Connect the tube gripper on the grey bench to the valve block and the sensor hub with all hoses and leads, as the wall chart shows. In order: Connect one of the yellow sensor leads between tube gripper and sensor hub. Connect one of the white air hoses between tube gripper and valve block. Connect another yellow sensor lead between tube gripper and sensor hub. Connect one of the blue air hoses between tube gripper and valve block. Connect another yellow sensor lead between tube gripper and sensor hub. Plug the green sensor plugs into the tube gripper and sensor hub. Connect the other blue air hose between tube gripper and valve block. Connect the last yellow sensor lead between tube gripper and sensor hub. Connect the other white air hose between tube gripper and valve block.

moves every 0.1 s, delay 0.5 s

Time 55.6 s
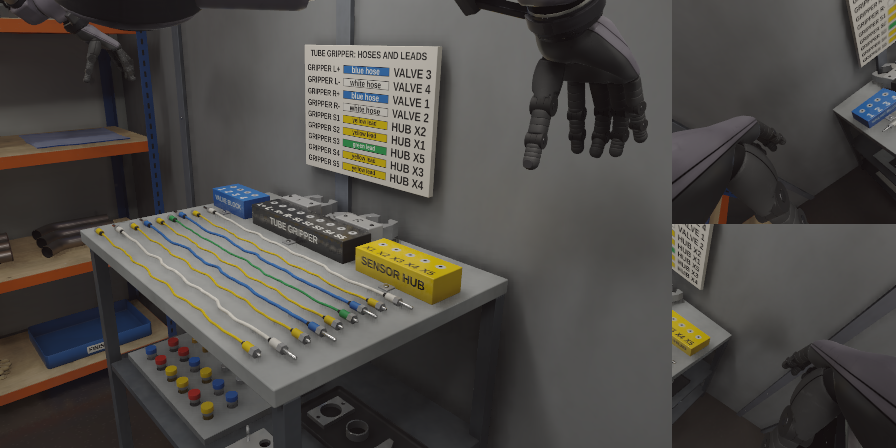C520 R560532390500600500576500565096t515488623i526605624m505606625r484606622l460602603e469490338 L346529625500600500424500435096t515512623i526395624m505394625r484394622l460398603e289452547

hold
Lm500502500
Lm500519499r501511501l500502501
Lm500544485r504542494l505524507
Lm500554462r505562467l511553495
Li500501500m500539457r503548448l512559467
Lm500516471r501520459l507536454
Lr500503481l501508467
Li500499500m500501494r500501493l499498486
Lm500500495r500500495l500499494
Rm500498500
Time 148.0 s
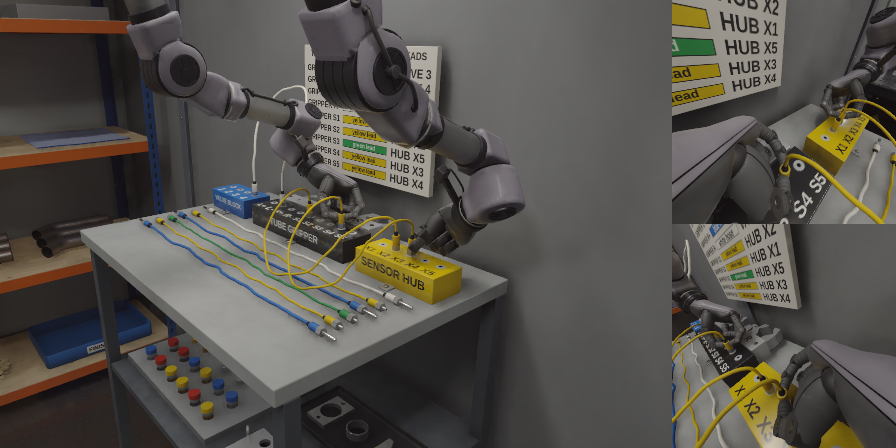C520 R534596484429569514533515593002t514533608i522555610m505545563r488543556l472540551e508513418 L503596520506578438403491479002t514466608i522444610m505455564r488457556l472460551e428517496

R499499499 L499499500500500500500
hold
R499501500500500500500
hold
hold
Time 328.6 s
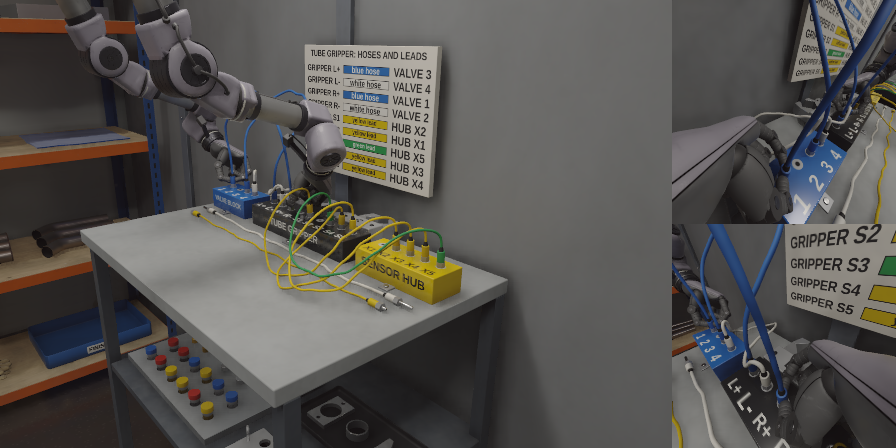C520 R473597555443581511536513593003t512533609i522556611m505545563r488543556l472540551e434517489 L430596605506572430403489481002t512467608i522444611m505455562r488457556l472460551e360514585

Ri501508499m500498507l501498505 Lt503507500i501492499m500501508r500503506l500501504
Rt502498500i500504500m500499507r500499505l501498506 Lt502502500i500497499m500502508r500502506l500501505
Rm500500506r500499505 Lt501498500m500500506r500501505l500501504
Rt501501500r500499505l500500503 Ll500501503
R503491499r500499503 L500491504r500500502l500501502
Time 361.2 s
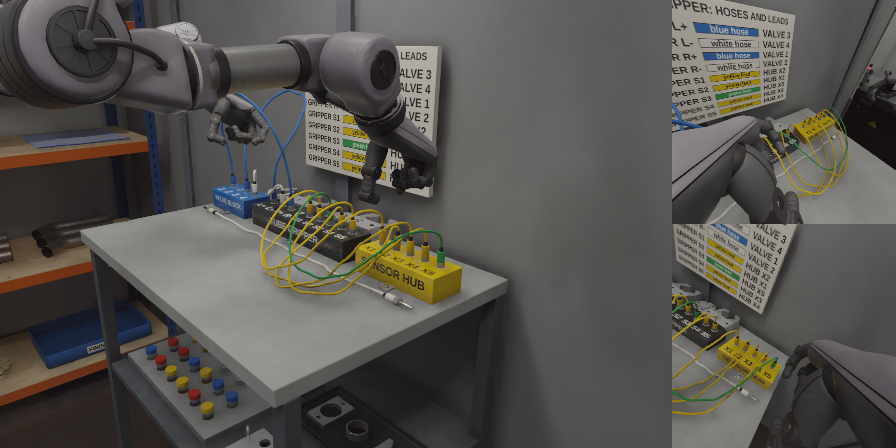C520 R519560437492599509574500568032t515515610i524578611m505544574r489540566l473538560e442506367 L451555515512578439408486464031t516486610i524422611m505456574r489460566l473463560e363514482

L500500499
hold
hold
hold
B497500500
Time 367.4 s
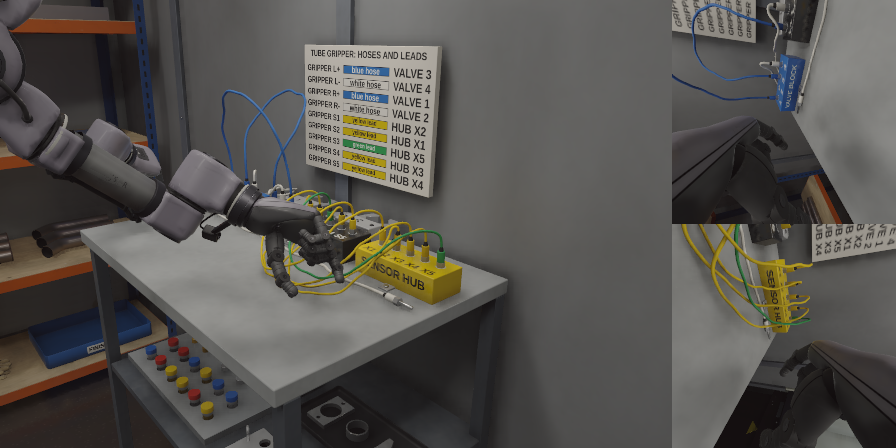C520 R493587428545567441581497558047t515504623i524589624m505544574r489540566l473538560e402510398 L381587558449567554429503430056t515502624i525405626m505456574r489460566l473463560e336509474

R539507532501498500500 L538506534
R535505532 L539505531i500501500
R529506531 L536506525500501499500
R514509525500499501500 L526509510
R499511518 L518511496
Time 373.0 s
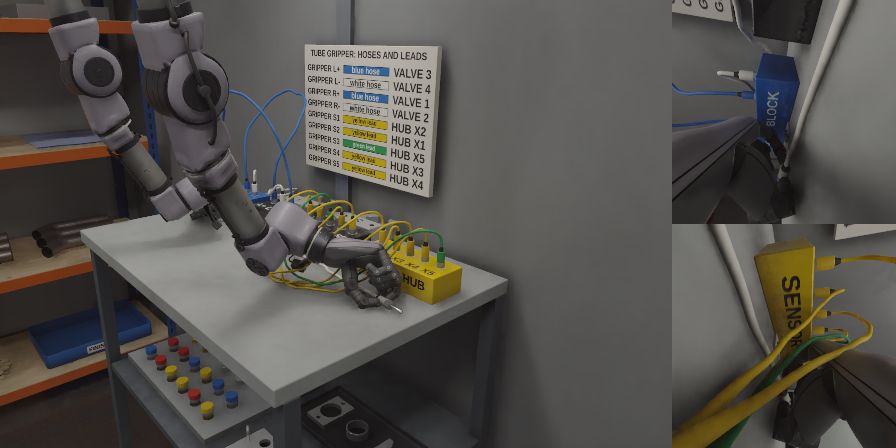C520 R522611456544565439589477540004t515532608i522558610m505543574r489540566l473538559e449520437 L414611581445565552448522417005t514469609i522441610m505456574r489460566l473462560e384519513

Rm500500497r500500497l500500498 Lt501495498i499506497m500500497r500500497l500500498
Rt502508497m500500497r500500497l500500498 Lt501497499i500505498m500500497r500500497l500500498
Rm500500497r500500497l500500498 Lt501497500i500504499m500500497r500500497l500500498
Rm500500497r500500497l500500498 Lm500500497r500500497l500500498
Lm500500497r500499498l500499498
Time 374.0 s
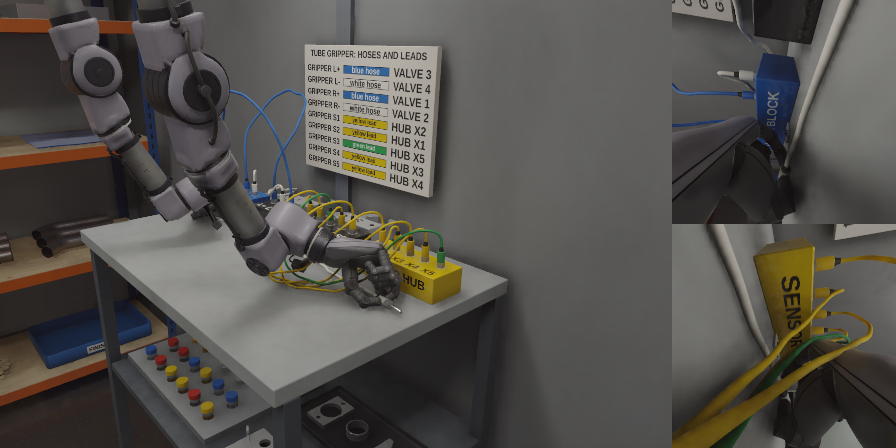C520 R522611456544565439589477540001t514533608i522556610m505543568r489540560l473538555e449520437 L414611581445565552448522418002t515467608i522444609m505456568r489460560l473462555e384519513

R465489470504494503500t503511496i499488493m500501499r500501499 L466489470496506497500t502492497i500508495r500499499l500499499
R462491467505493503500t503513495i499487492r500501499l500501499 L463492467496507496500t502491496i499510494
R461494467505493504500t503514494i499486491 L461494466496507495500t502489495i499511493
R461494467505493504500 L462494467495507495500t502488495i499512493
R462492468506493506500 L464492468494508494500i499512492
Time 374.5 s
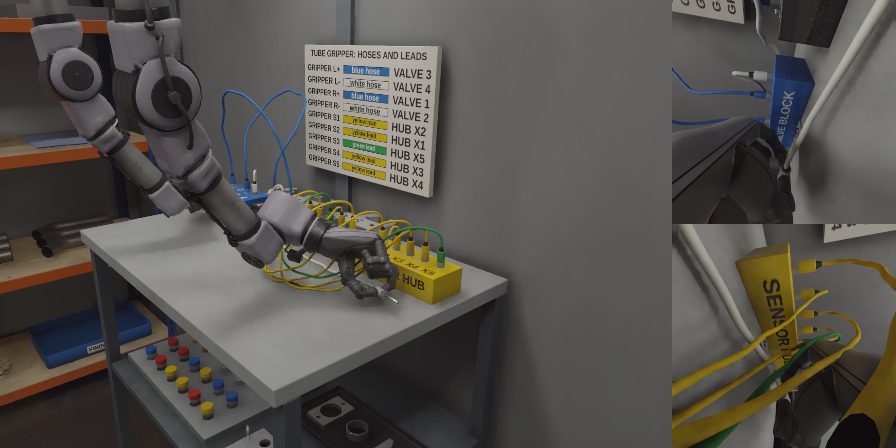C520 R519605454544567440589478541002t514533608i522556610m505544564r488541557l473539552e438521429 L411605579447567552448522418002t514467608i522444610m505456564r488458557l472461552e374521503

R465489471508493508500 L467489469492508493500t502490496i499511493m500500499
R473486480510493510500t503512495i499487492 L476485476489507492500t502491497i499510494
R484482492511494511500t503510496i499489493 L490482486487506491500t503490496i499511493
R493479501511495512500t503509497i499490494 L500480493486506491500t503489495i499512492
R495480504511495513500t504510496i499489493 L502480495486505491500t503488495
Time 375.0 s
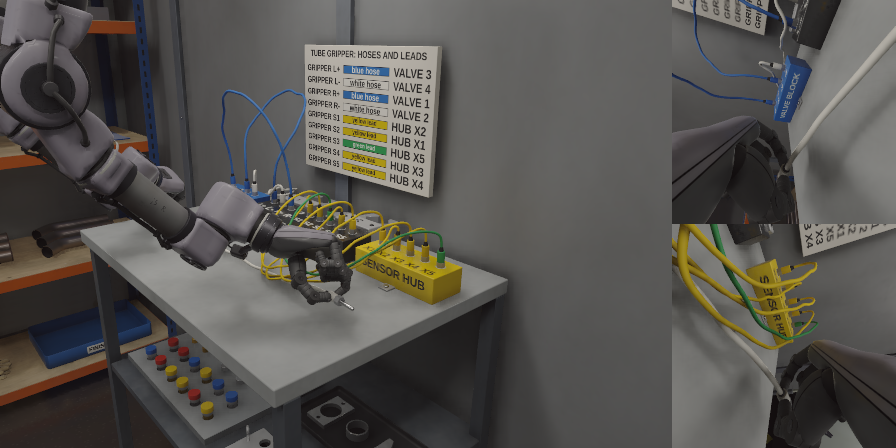C520 R498600437545575452585481549001t514534608i522556611m505545563r488543556l472540551e413516404 L392601560459576551439519423002t514466608i522444610m505455563r488457556l472460551e346515482

R497481505510495511500t504512495i499487492 L504481496487504492500
R499482504508497510500t504513494i499486491 L504482498489503493500
R500483504507497510500 L504483498489503494500
R498482507508496511500 L506482498488504494500
R498480509509495512500 L509480496487505493500
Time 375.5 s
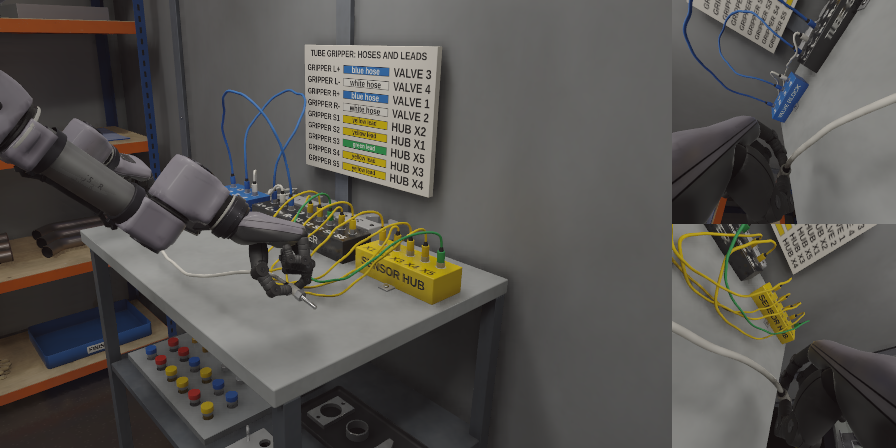C520 R485592430533590472582488557001t513534608i522556611m505545563r488543556l472540551e401504386 L383593549477590537432512428002t514466608i522444610m505455562r488457556l472460551e327504473

R498478511509495514500 L511477497485505493500
R499476512509495515500t503512494i499487491 L512476497484506493500
R501474514509494515500t504514494i499486491 L514474499484506494500
R501473515508494516500 L515473499483506494500
R503473516508495516500 L516473500483506494500
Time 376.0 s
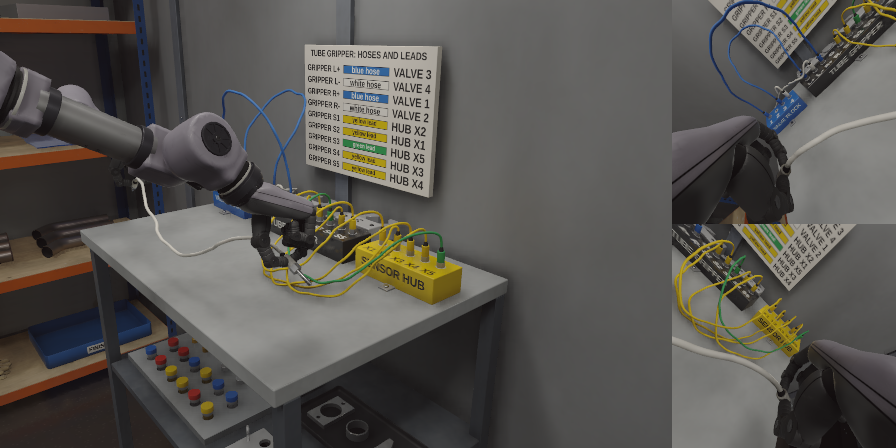C520 R484582433515598490579494561001t514534608i522556611m505545563r488543556l472540551e396500385 L386583547493598516428506431001t513466608i522444610m505455562r488457556l472460551e325500468

R503472517508495516500 L516472501483506495500
R504473516508494515500 L517473501484505495500t504489495i499513491
R504472517508494516500 L517472501483505495500
R504472517508495516500 L517472501483506495500
R504473517508495516500 L517473502483506495500
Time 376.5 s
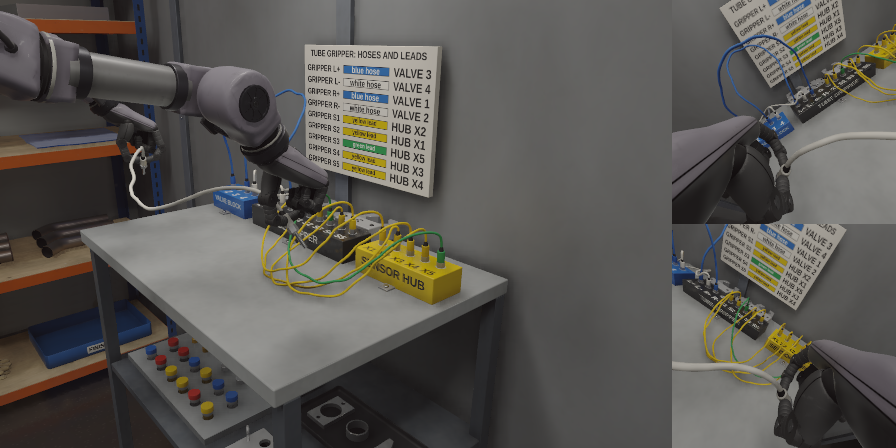C520 R482569441489599507572503569001t513534608i522556611m505545563r488543556l472540551e409499372 L393569544507599488421498439001t513466608i522444610m505455562r488457556l472460551e315499481

R504473516507495516500 L517473502483505495500
R505475515507495514500 L516475502485504495500
R504485509504497509500 L509486502491502497500
L503496502
R501501499t504511495i499487492 Lt504490496i499511492
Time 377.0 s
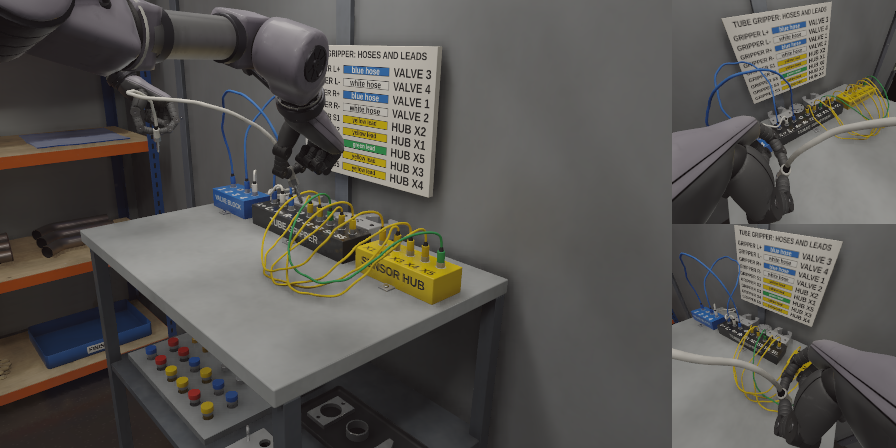C520 R482553451460590519561511578001t513534608i522556611m505545563r488543556l472540551e437494359 L403553543513590457414489451001t513466608i522444610m505455562r488457556l472460551e306496510

Rt503507497i499491494 Lt503495498i499508495
Rt503506497i500492495 Lt503496499i499507496
hold
R501501500 L500501501
hold
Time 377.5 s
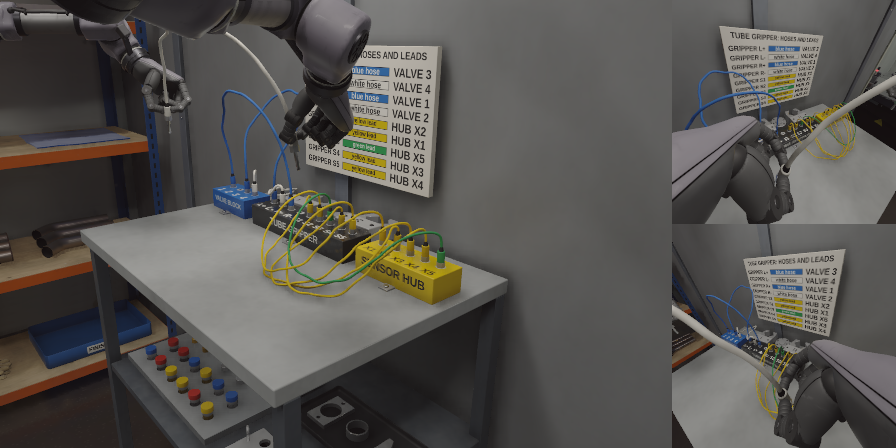C520 R483542457442578523553515584001t513534608i522556611m505545563r488543556l472540551e457487356 L409543542515578439410486459001t513466608i522444610m505455562r488457556l472460551e305490531

hold
hold
hold
hold
hold
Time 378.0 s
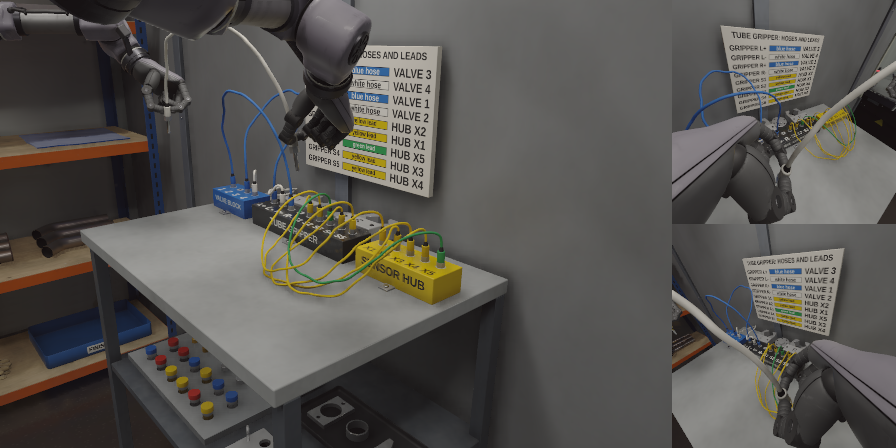C520 R483543457442578523553515583002t514533608i522556611m505545563r488543556l472540551e457488356 L409543542515578439410486459002t515467609i522444610m505455562r488457556l472460551e305490531

hold
B501507500
B502521500
B502536500
B503547500
L500500501 B504555500
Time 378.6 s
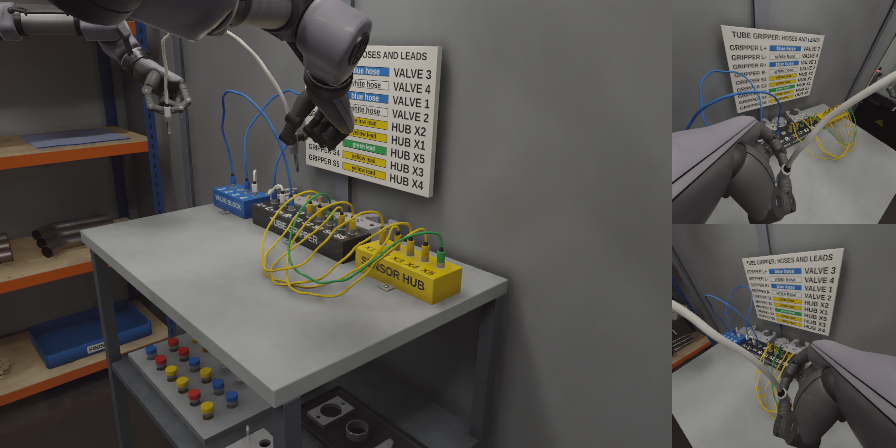C520 R483543457442578523553515583002t514533608i522556611m505545563r488543556l472540551e457488356 L409543542515578439410486459002t515467609i522444610m505455562r488457556l472460551e305490531

R500500502 B504557500
B504556500
B504552500
B503543500
B502531500
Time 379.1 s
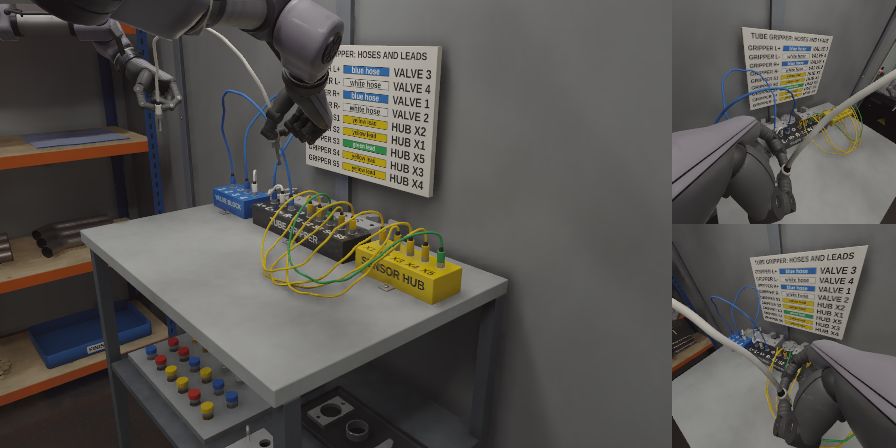C520 R473543471442578523553515583002t514533608i522556611m505545563r488543556l472540551e449488367 L399543556515578439410486459003t515467609i522444610m505455562r488457556l472460551e296490542

B501517500
B504504500
B514499500
B524499500
R501500502501500500500 B524500500
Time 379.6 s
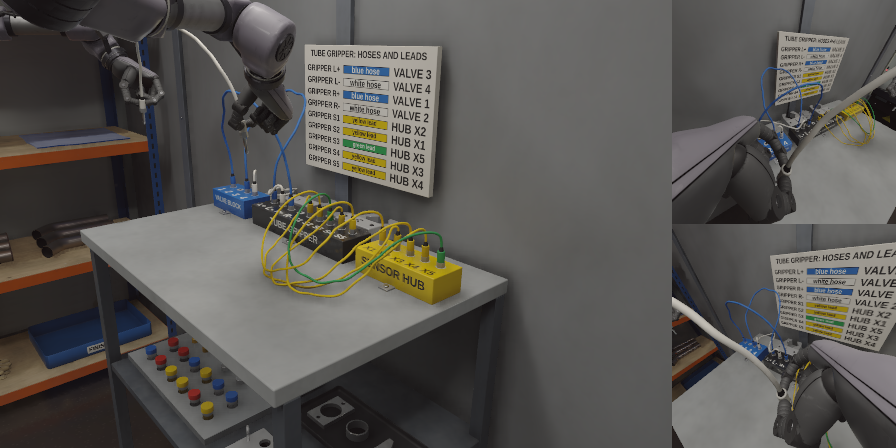C520 R456543494442578523553515583002t514533608i522556611m505545563r488543556l472540551e432488391 L383543579515578440410486459003t515467609i522444610m505455562r488457556l472460551e279490566

B513500500
hold
hold
hold
hold
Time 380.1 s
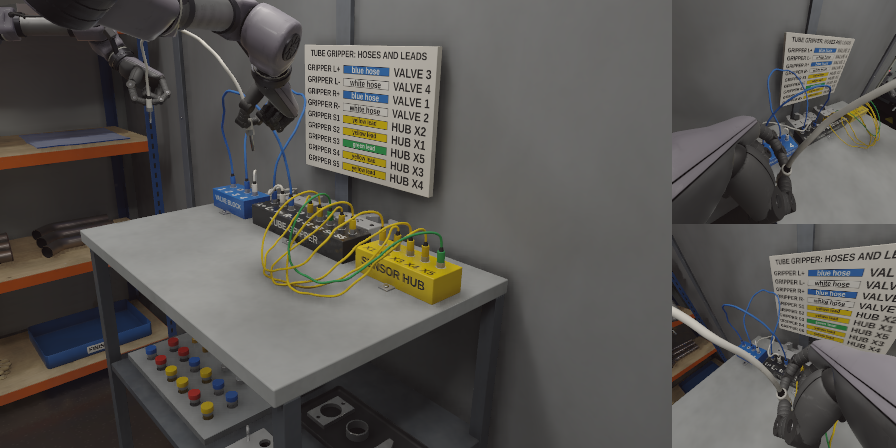C520 R460543500442578523553515583002t514533608i522556611m505545563r488543556l472540551e433488398 L387543585515578440410486459003t515467609i522444610m505455562r488457556l472460551e281490572

Lt500495498
hold
hold
hold
R514501513501498502500 L516501515498502499500
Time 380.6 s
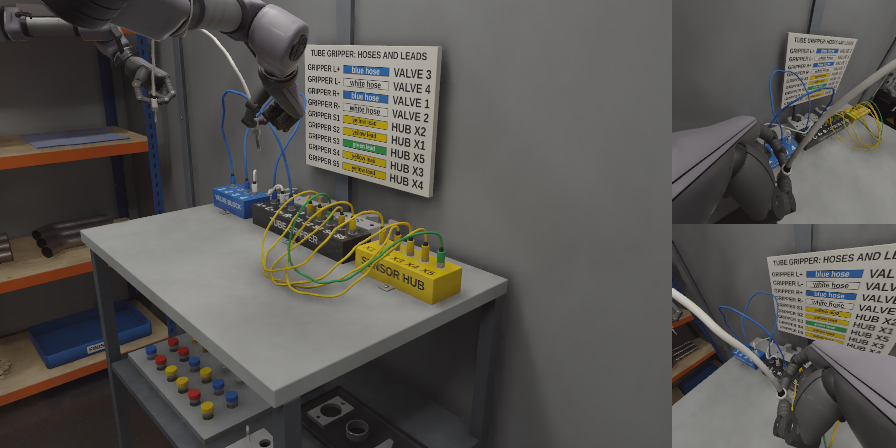C520 R462543501442578523553515583002t514533608i522556611m505545563r488543556l472540551e436488400 L388543586515578439410486459003t515467609i522444610m505455562r488457556l472460551e283490575

R528502526501495503500 L533503530497505499500
R535501534502494504500t501507497 L543501537496506498500t502494498i500507495
R532501530501494504500t501509497i499491495 L539501534496506498500t502493497i499508494
R532502531501494504500t501507497i499492495 L539502534496507498500t502491497i499509494
R532501531502494503500t502508497i499491494 L539501534496506499500t502490496i499510493
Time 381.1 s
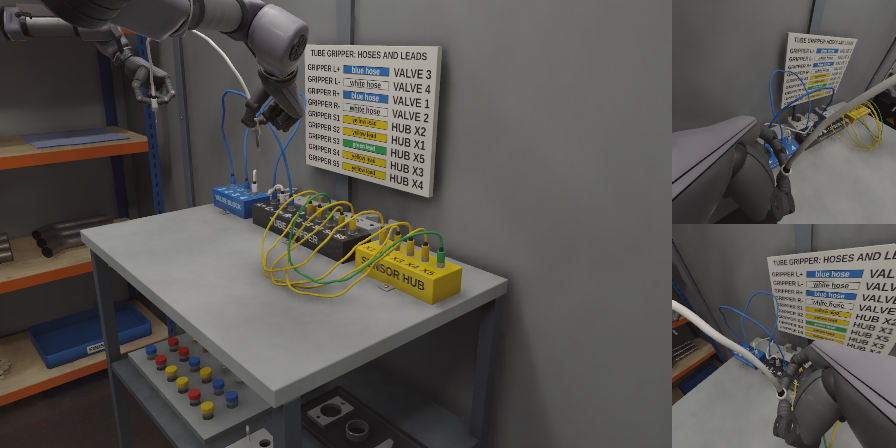C520 R462543501441578523553515584002t514533608i522556611m505545563r488543556l472540551e436488400 L388543587515578439410485459002t514467608i522444610m505455562r488457556l472460551e283490575

R531503532502494504500t503507497i500492495 L540503533496506499500t502489495i499511492
R528505533501494504500t503508497i499491494 L540506530497506499500t503488495i499512492
R516512537501495503500t503510496i499490493 L541512518497505499500
R501520539501497501500t503511496i499488493 L539520502498503499500
R485526536t503512495i499487492 L531526486i499512491
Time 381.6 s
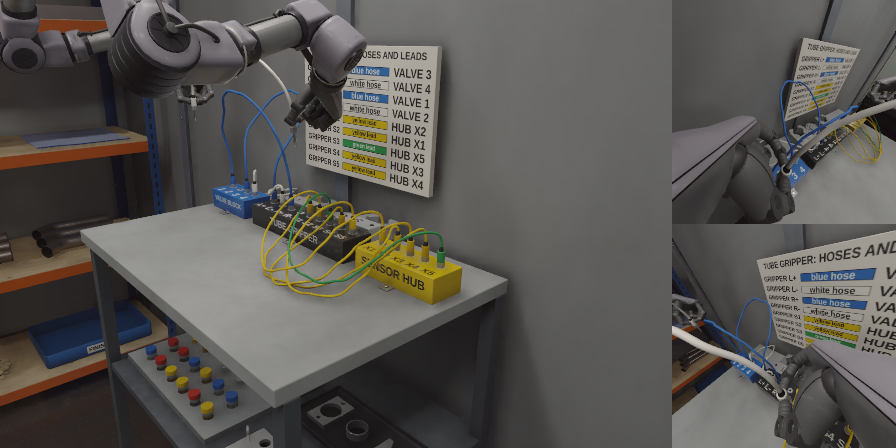C520 R479544518433572518542516589002t513534608i522556611m505545563r488543556l472540551e442508427 L410544606510572431405486472002t514467608i522445609m505455562r488457556l472460551e314510581

R478528532t503514494i499486491 L525529478501500500500
R480531523 L520531477
R486532516500500500500 L517532479
R492532509 L515532482
R496531505 L513532484
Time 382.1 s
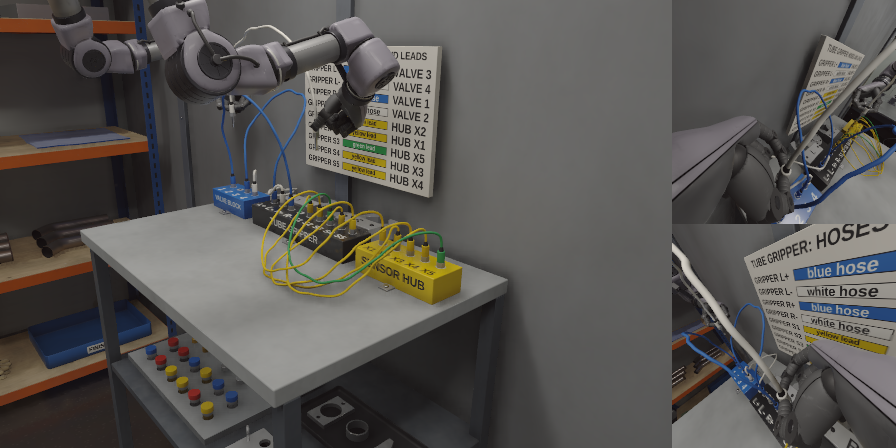C520 R487551538427567514533515593001t513534608i522556611m505545563r488543556l472540551e449515460 L432551614505567426403487481002t513467608i522445609m505455562r488457556l472460551e349513587

R498529503 L507529488
R498525502 L500525491
R499522501 L494522494
R500518500 L491518496
R500515500 L490515498t503492497i499509494
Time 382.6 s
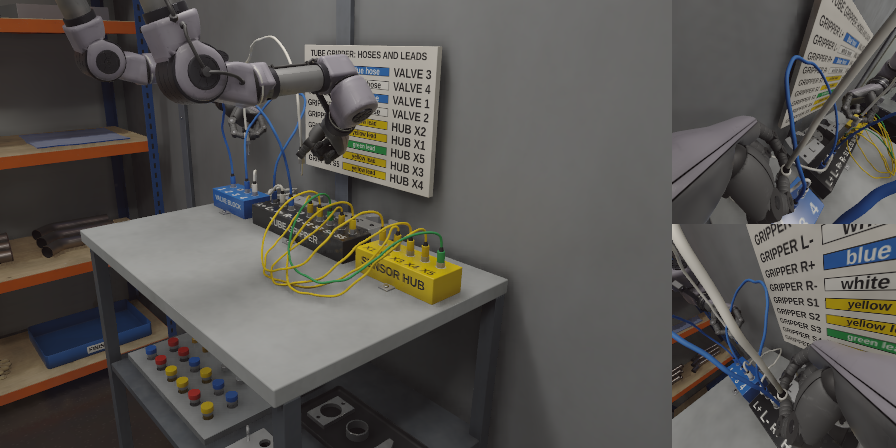C520 R479568548427567514532516593001t512535608i522556611m505545563r488543556l472540551e441518474 L442568603505567426403487481002t513467608i522445609m505455562r488457556l472460551e362515577

R500512500 L490512499t503494498i500506497
R500511500t505511495i499487491 L490511499
R500509499t505507497i499491494 L490509498
R500505500t505505498i500492495 L493506499
Lt502492497i500507496
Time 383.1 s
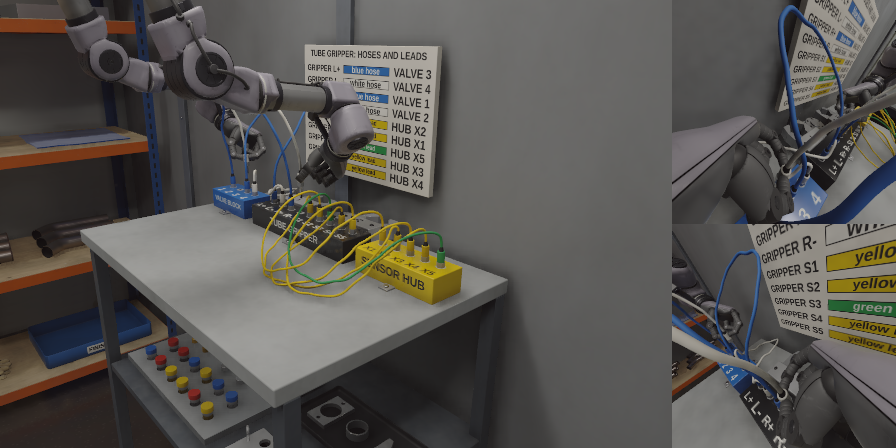C520 R478580549427567514532516593000t512535608i522556611m505545563r488543556l472540551e443517478 L440580599505567426403487481002t513467608i522445609m505455562r488457556l472460551e364516575

R501500500500500499500 Lt502493497
Lt502492497
Lt502491496i499508495
Lt502490496i499510495
R500499500 L500499499t502488495i499511494
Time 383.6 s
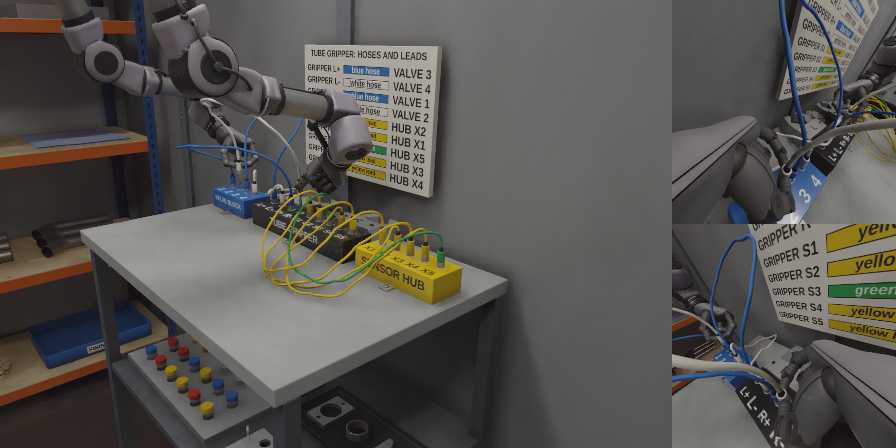C520 R478585549427567514533516593002t514533608i522555611m505545563r488543556l472540551e445516480 L436585598505568427403487481002t515467608i522444610m505455562r488457556l472460551e361516575

R499499500 Lt503487495i499512493
Lt503485493i499513491
Lt503488495i499512493
Lt503486494i499513492
Lt504486493i499514491
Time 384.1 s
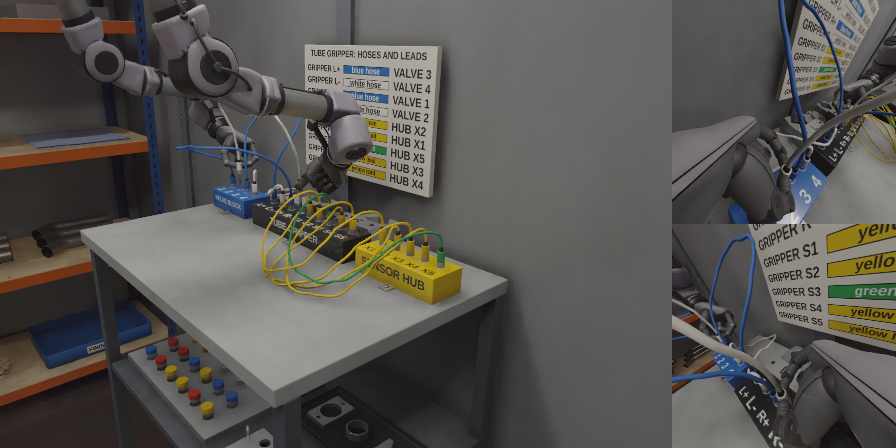C520 R478585549428568514533515593002t515533608i522555610m505545563r488543556l472540551e445516480 L436585598505568427403487481002t514467608i522445610m505455562r488457556l472460551e361516575

hold
hold
hold
hold
hold
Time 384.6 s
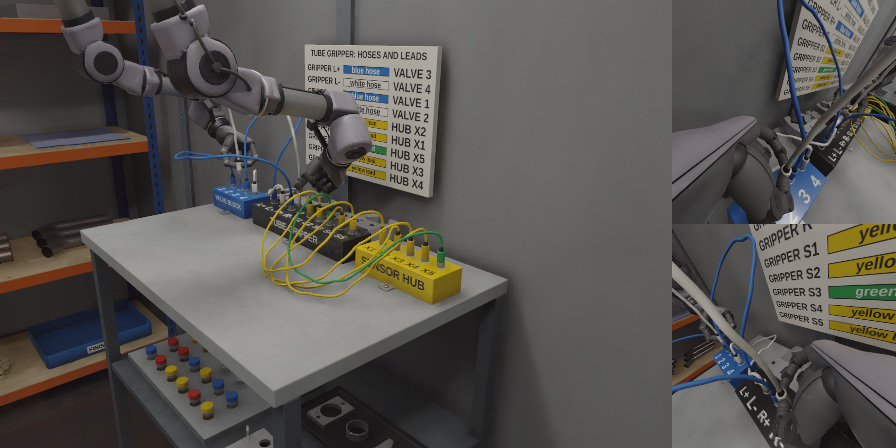C520 R478585549428568514533515593002t515533608i522555610m505545563r488543556l472540551e444516480 L436585598505568427403487481001t513466608i522445610m505455562r488457556l472460551e361516575

Rt501507498i499493496
hold
hold
hold
hold
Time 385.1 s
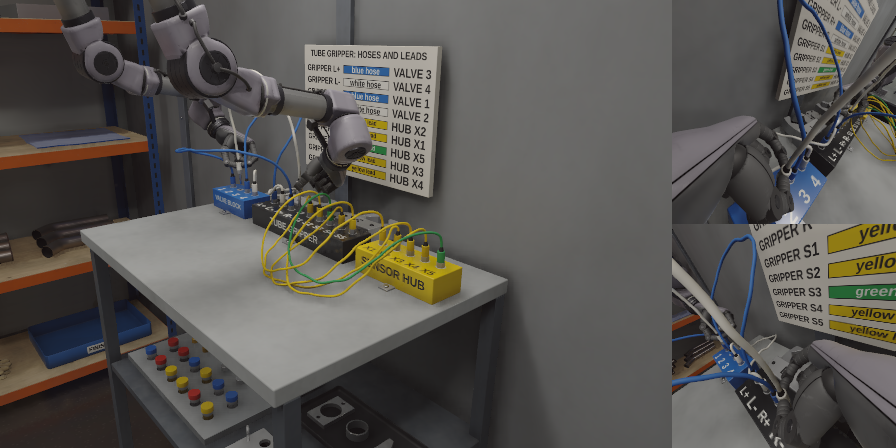C520 R478585549428568514533515593002t515533608i522555611m505545563r488543556l472540551e444516480 L436585598505568427403487481001t513466608i522445610m505455562r488457556l472460551e361516575

hold
hold
hold
hold
hold
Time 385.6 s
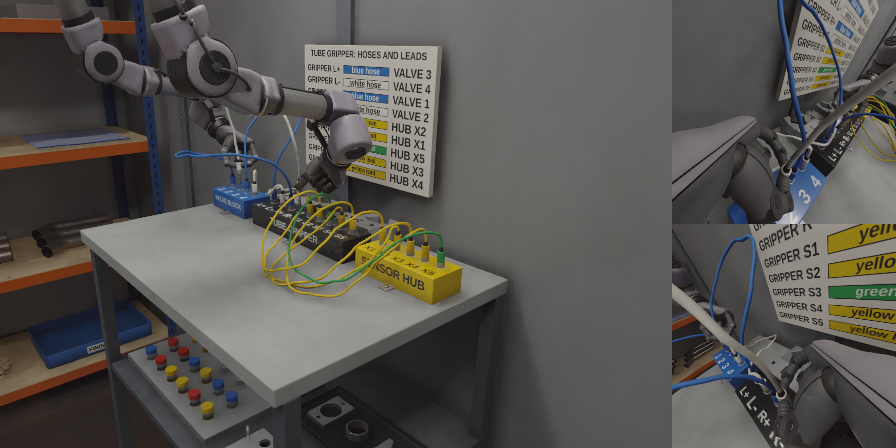C520 R478585549428568514533515593002t514533608i522555611m505545563r488543556l472540551e444516480 L436585598505568427403487481001t513466608i522445610m505455562r488457556l472460551e361516575

hold
hold
hold
hold
R500502501 L500502500499500501500
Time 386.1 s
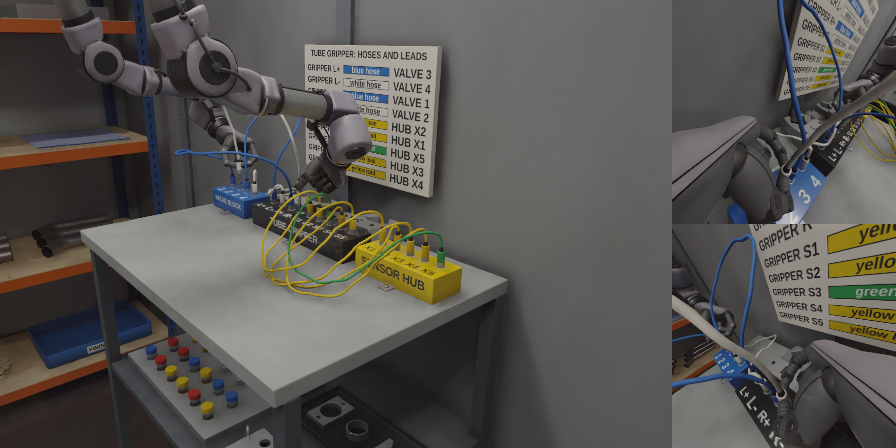C520 R478585549428568514533515593002t514533608i522555611m505545563r488543556l472540551e444516480 L436585598505568427403487481001t513466608i522445610m505455562r488457556l472460551e361516575

R500504501 L500505500498501502500
R501505501500500501500 L501505500498501502500
R501505500 L501505500499500502500
R501505500 L501506499499500502500
R500505500 L500506499
R500505500 L499506500
R500504500 L500505501
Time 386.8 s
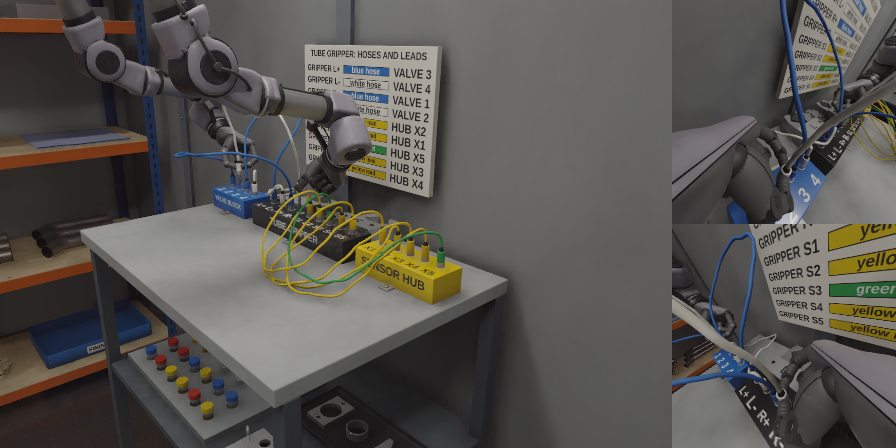C520 R478586549428568514533515593002t514533608i522555611m505545563r488543556l472540551e445516480 L436586598504567426403485482001t513466608i522445610m505455562r488457556l472460551e363516576

R500504500 L500505500
R500505501 L500505500
R500505500 L500505500
L500503500
R500501500 L500502499
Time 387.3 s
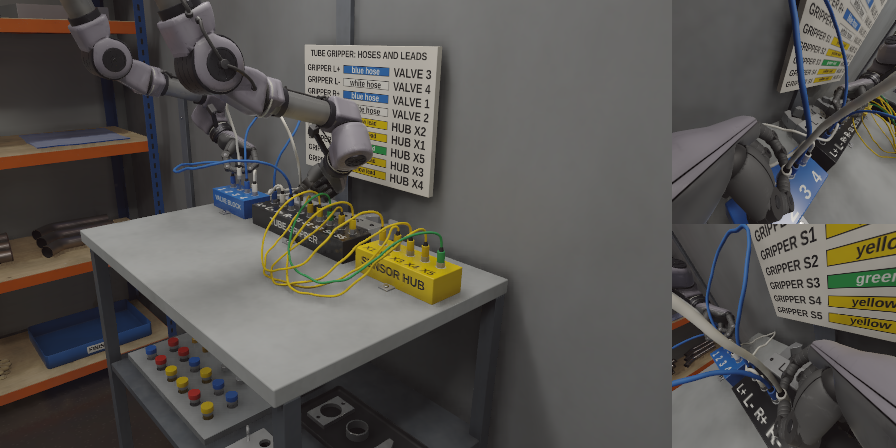C520 R478589549427567514532516593002t514533608i522555611m505545563r488543556l472540551e447515482 L436589598502566425403482482001t514466608i522445610m505455562r488457556l472460551e365514578

hold
hold
hold
hold
hold
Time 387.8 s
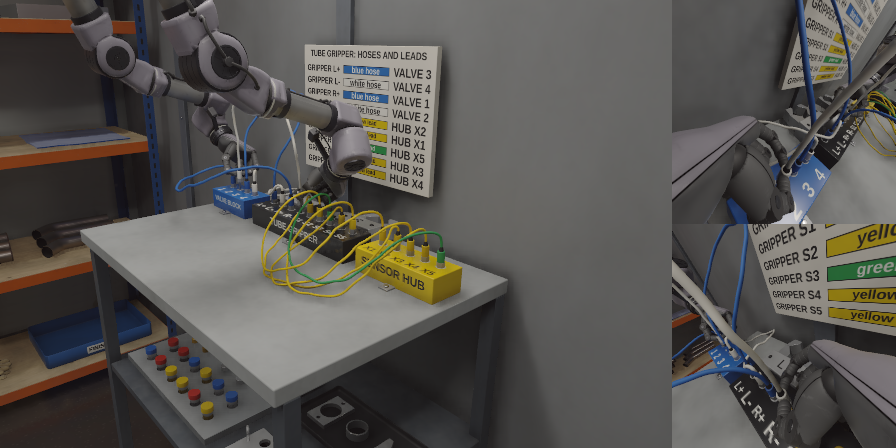C520 R478591549427567514532516593002t514533608i522555611m505545563r488543556l472540551e448514483 L436591598502566425403482482002t514467608i522445610m505455562r488457556l472460551e367514579

hold
hold
hold
hold
R500499500499500496500 L500501500500501499500
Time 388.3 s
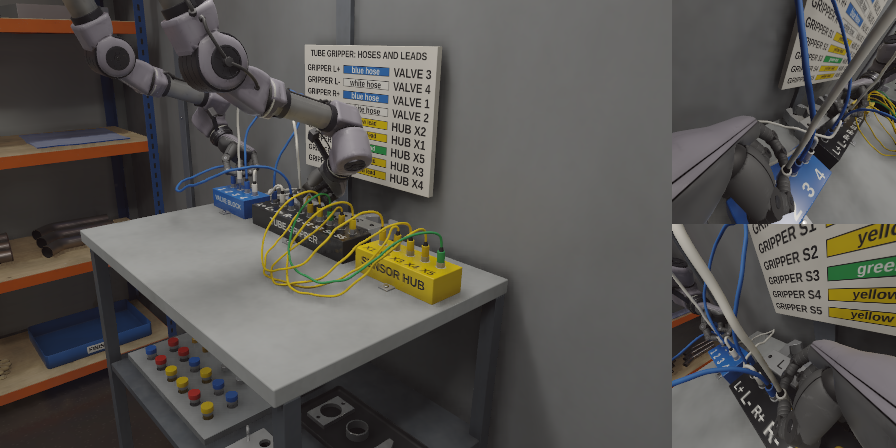C520 R478591549427567514533516593002t514533608i522555611m505545563r488543556l472540551e448514483 L436591598502566425403482482002t514467608i522445610m505455562r488457556l472460551e367514579

R500499500499500492500t501506498i499494497 L500501499501501498500t503487495i499512493
R499500499499500490500 L499501499502500497500t503488495i499511493
R500499499499500490500t501505498i499495497m500500501r500500501l500500501 L499501499502500497500t503489496i499510494
R500499500499500490500 L499500500502500498500
R500499500500500491500 L500500500501500498500t502490496
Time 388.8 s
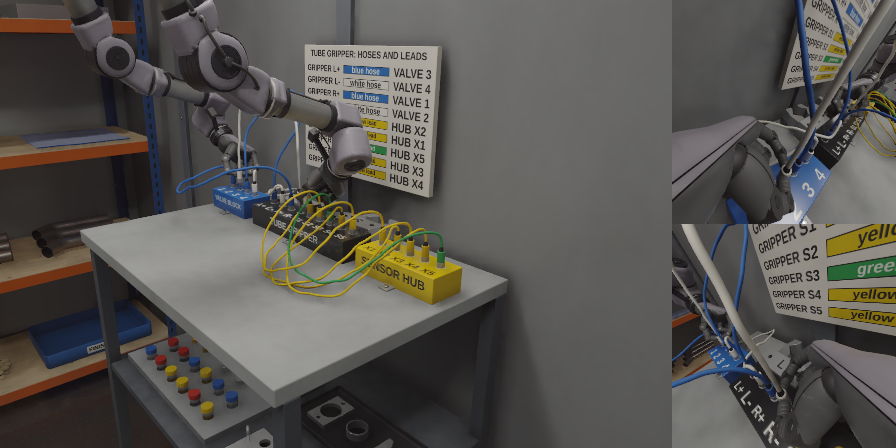C520 R478591549427567514533516593002t514533608i522555611m505545563r488543556l472540551e448514483 L436591598502566425403482482002t514467608i522445610m505455562r488457556l472460551e367514579

R499500500500500495500m500500501r500499501
Rl500499501 Li499509494
Ri500496497m500500502r500500501
Rr500500501
Rt502504498
